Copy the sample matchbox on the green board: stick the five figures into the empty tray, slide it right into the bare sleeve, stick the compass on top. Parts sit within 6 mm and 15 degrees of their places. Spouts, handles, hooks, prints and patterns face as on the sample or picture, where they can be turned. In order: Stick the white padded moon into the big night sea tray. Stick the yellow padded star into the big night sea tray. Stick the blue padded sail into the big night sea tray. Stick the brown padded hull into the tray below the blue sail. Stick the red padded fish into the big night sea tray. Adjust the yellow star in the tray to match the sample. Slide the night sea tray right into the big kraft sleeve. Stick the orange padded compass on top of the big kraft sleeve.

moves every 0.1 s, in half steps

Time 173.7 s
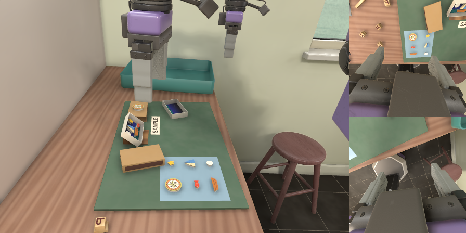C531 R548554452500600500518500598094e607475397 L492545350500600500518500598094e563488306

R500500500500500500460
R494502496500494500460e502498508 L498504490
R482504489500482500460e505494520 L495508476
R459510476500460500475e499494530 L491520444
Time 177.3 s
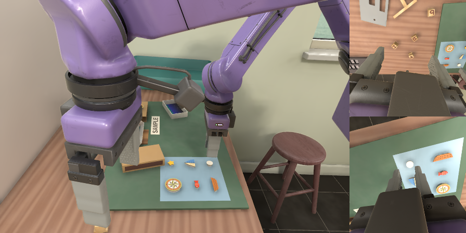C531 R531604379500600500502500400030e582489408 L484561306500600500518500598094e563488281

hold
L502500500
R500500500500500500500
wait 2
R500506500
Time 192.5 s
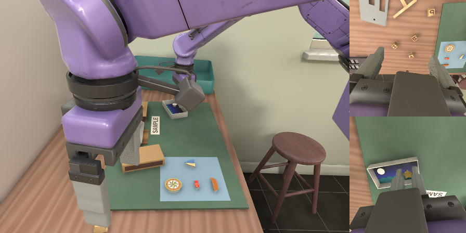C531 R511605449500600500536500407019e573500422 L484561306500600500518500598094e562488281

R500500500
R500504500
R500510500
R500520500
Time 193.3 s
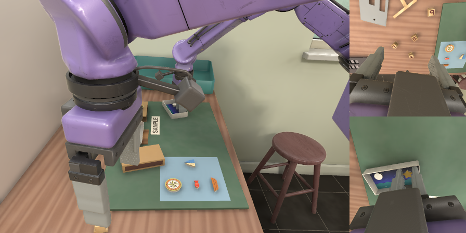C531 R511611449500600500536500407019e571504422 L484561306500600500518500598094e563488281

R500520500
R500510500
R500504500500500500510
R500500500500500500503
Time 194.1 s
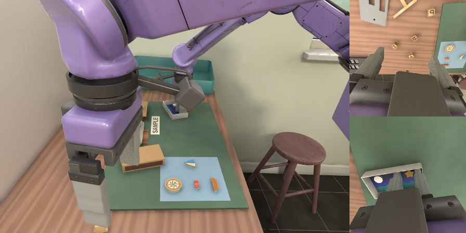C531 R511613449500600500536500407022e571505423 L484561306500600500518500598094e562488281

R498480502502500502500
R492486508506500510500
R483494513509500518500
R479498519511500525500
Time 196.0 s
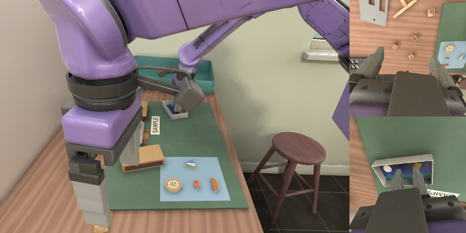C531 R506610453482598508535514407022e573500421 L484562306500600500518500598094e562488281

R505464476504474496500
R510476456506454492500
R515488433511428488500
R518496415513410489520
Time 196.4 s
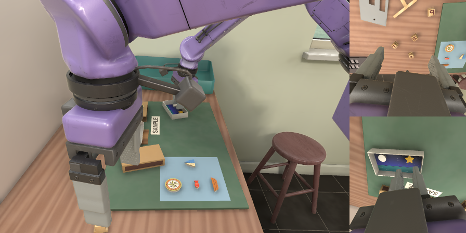C531 R508605446483598508557516419022e576496418 L484561306500600500518500598094e562488281

R520500403513398487500
R521500399513392487500
R521500399511392486500
R521500399509392486500e510490498
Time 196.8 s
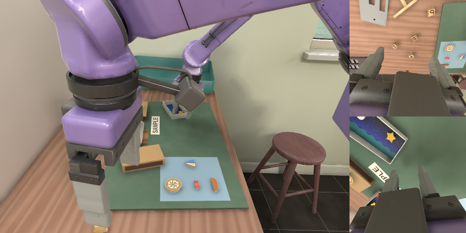C531 R511605429487599506595514471042e579492415 L484561306500600500518500598094e562488281

R521500401509392486500
R521498401507392488500
R521500401507392488500
R523500399505392488500
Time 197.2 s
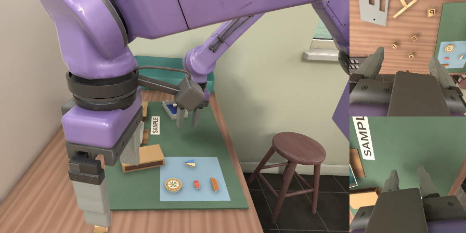C531 R515605411492600504593506537042e580491414 L484561306500600500518500598094e563488281

R521500399504390490500
R521500399502390490500e492510510
R521500401500392490500
R520500403498394492500
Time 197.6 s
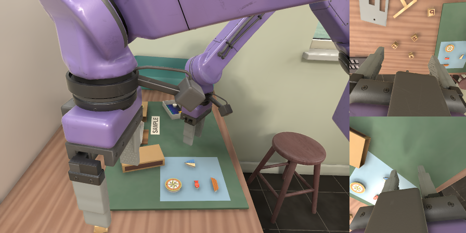C531 R519605393496600502549500587042e579493415 L484561306500600500518500598094e563488281

R518500413498406492500
R515500427498422494500
R510500450498448496500
R507500472498470498500
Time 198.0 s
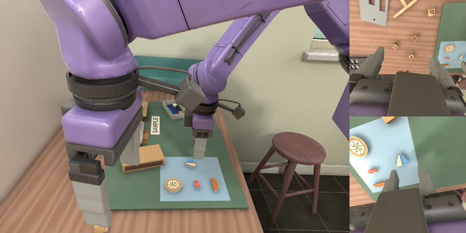C531 R522605379500600500500500600042e576496415 L484561306500600500518500598094e563488281

R502500490
R500500498500496500500
hold
hold
R500506498
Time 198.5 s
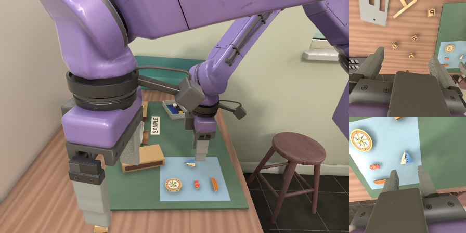C531 R522605378500600500494500600042e576496415 L484561306500600500518500598094e563488281

R500516498
R500532498
R498542500
R500542500
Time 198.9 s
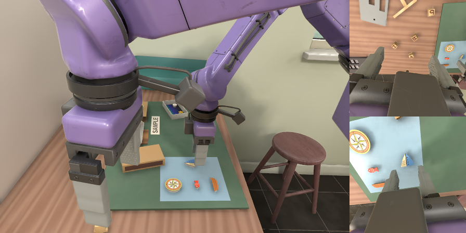C531 R522609378500600500494500600042e574499413 L484561306500600500518500598094e563488281

R500536500
R500522500
R500510500500498500486
hold
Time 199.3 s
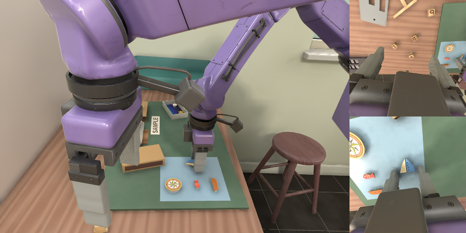C531 R522614378500600500494500600040e572501412 L484561306500600500518500598094e563488281

hold
R500500500500500500497
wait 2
R500498500
R500490500
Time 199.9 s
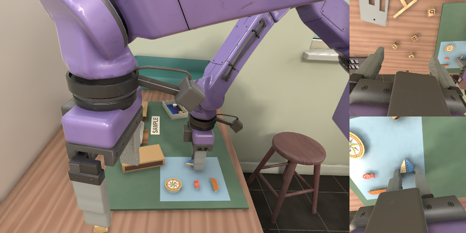C531 R522614378500600500493500600029e572501412 L484561306500600500518500598094e563488281

R500478500
R500462506500506500500e513480515
R497450514500516500500
R492456536500538500500
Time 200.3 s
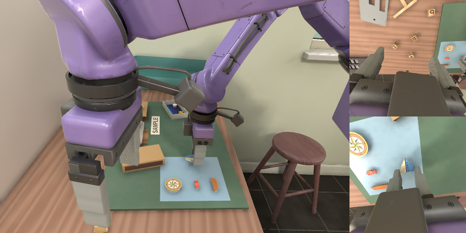C531 R521609379500600500497500600029e574498414 L484561306500600500518500598094e563488281

R487470557500560500500
R480488581500584500500
R476496595500598500500
R473498603500606500500
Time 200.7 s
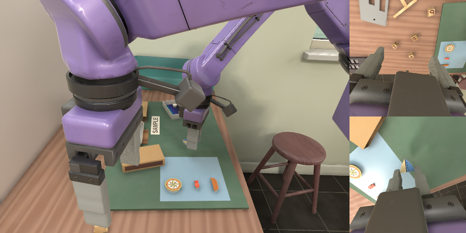C531 R518605391500600500541500591029e577495416 L484561306500600500518500598094e563488281

R473498605500610500500e503498514
R475500605500610500500e499502516
R475500605500610500500e495508514
R475500605500608500500e494510510
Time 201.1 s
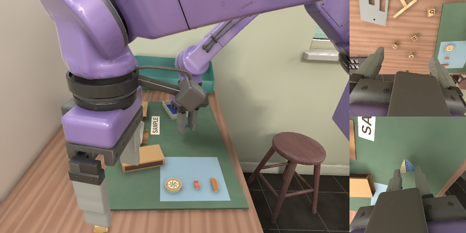C531 R514605410500600500589500545029e577495419 L484561306500600500518500598094e563488281

R473500603500610500500e490514510
R473500603502610500500e488518509
R473500603502610500500
R475500605502608500500
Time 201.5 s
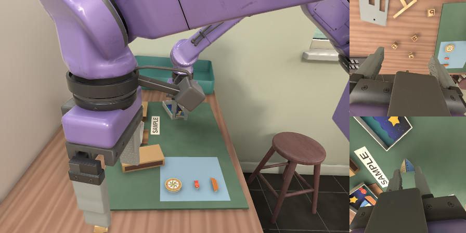C531 R509605428500600500598500478029e575498421 L484561306500600500518500598094e563488281

R475500605500608500500
R475500603500608500500
R476500597500604500500
R478500583502588500500
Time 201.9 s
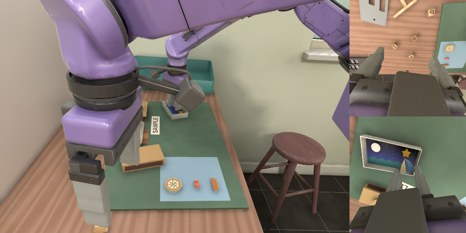C531 R504605446501600500564499423029e571504424 L484561306500600500518500598094e563488281

R483500563502568502500
R490500538502540502500
R495498518500520502500
R500500506500506500500
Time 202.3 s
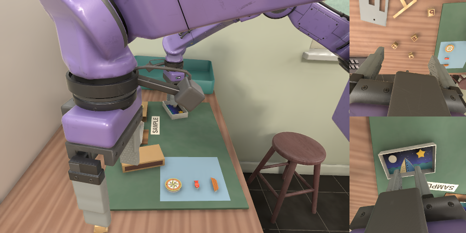C531 R502605455500600500536500407029e570508426 L484561306500600500518500598094e563488281

hold
hold
hold
R500504496
R502508494
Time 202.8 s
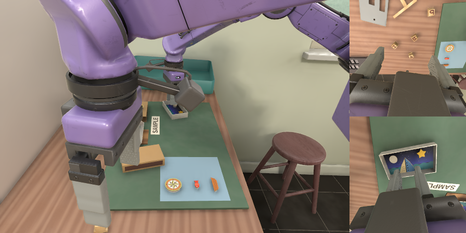C531 R502605455500600500536500407029e570509426 L484561306500600500518500598094e563488281

R502520494
R502530496
R500536498
R500536498
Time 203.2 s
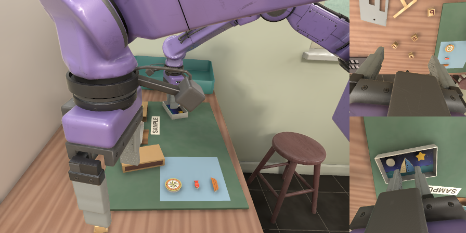C531 R503609454500600500536500407029e568511426 L484561306500600500518500598094e563488281

R500528500
R500520500
R500510500
R500504500500500500503
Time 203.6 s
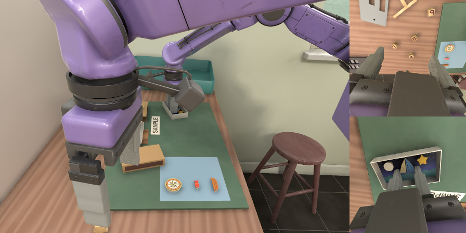C531 R502614454500600500536500407029e567513427 L484561306500600500518500598094e563488281

hold
hold
R500494500
R500486500
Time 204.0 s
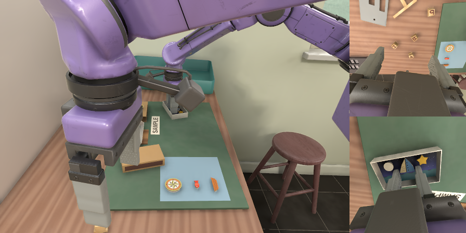C531 R502613454500600500536500407032e567513427 L484561306500600500518500598094e563488281

R500480500
R502480502502500502500
R502488510506500510500
R499494518509500518488
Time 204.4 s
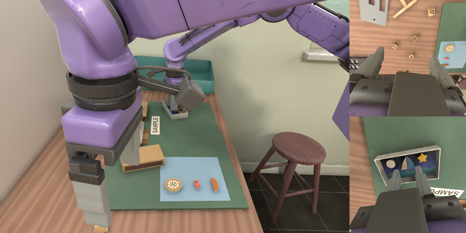C531 R502610455497600502536503407032e569510426 L484562306500600500518500598094e563488281

R497496524511500525500
R497498524511500527500
R499502518509500520500
R500506510
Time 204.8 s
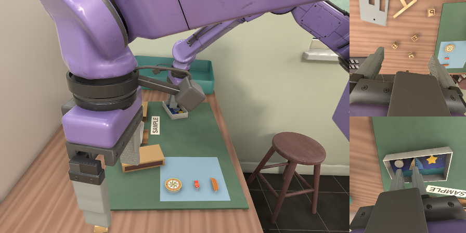C531 R502610459483598508535513407020e571505425 L485561306500600500518500598094e563488281

R500510504
R500512500
hold
R502508500
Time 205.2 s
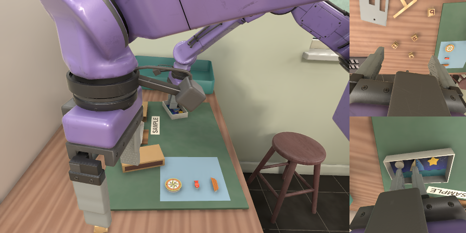C531 R502611459482598508534514407020e571505425 L485561306500600500518500598094e563488281

R500508500
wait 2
R498500500
R500490498
R500474496500498500500
R502462490502492500500
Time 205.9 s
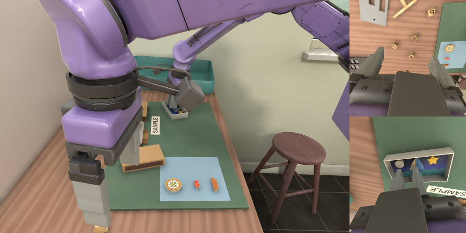C531 R502610459482598508535514407020e571504425 L484562306500600500518500598094e563488281

R509462468504474496500
R519476441506454494500
R526488409510428490500
R531496385513408487538e523462469
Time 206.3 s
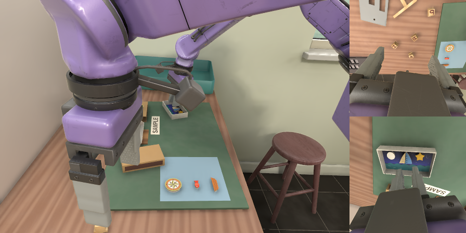C531 R504605450483598507557516419020e575498421 L484561306500600500518500598094e563488281

R536498370513396485500
R540500366513392485500
R540500366511392486500
R540500366509392486500
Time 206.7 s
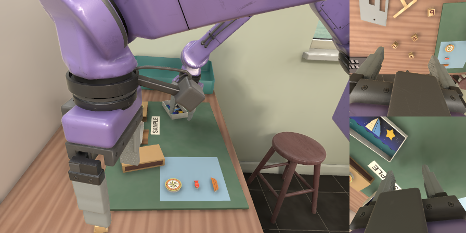C531 R511605427487599506595514472058e579493415 L484561306500600500518500598094e563488281

R540500366507392486500
R540500366507392488500
R538500366507392488500
R538500364504390490500e503498486
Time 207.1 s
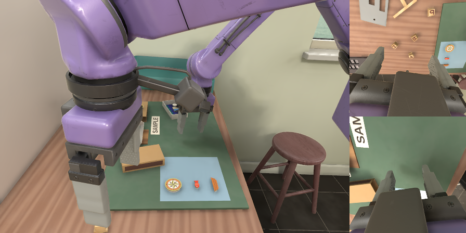C531 R518605403491600504592506538058e581490409 L484561306500600500518500598094e563488281

R540500364503390488500e496504490
R540500366502392490500e492510492
R540500368500392490500e487514485
R538500370500394492500e483520485
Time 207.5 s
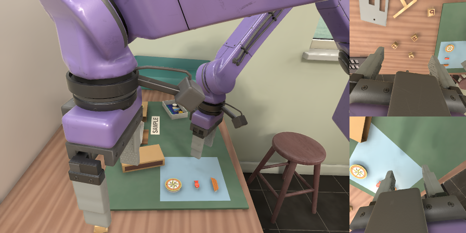C531 R525605379496600502548500587058e580491407 L484562306500600500518500598094e563488281

R533500381498404492500e481522485
R529502401498420494500e483524485
R519500433498446496500e488518489
R512500461498468498500
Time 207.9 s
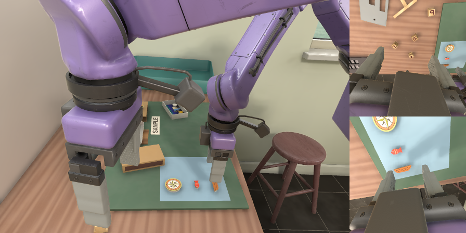C531 R530605361499600501498499600058e578495404 L484562306500600500518500598094e563488281

hold
R502500496
hold
hold
R500506500
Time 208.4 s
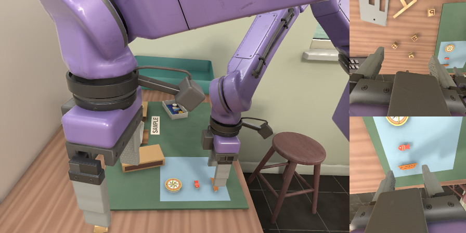C531 R531605359500600500492500600058e577495404 L484561306500600500518500598094e563488281

R500516500
R500532498
R498542500
R500544500
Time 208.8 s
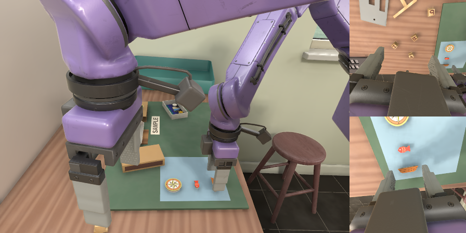C531 R531609358500600500493500600058e575498402 L484561306500600500518500598094e563488281

R500536500
R500522500
R500510500500500500486
hold
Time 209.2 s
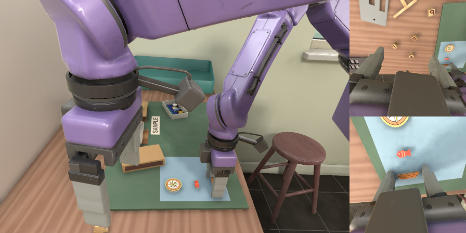C531 R531614358500600500493500600052e574501401 L484561306500600500518500598094e563488281

hold
R500498500500500500497
hold
hold
hold
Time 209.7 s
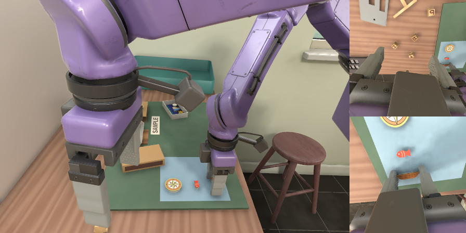C531 R531614358500600500493500600045e574500401 L484561306500600500518500598094e563488281

R500490500
R500480500
R498462506500506500500
R495452518500516500500
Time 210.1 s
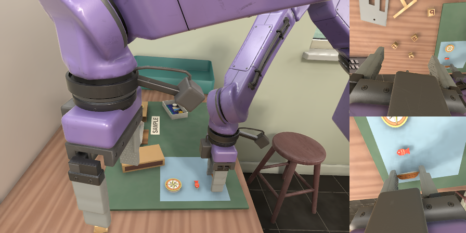C531 R531610359500600500494500600045e575499402 L484562306500600500518500598094e563488281

R488456543500538500500
R481470571500560500500
R471486599500584500500e513478533
R465494616500598500500
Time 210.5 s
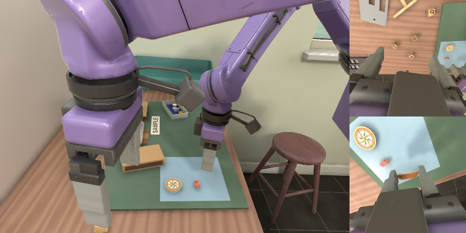C531 R527605372500600500533500594045e578493406 L484561306500600500518500598094e563488281

R462500626500606500500
R462500628500608500500
R462500628500610500500
R462498628500610500500
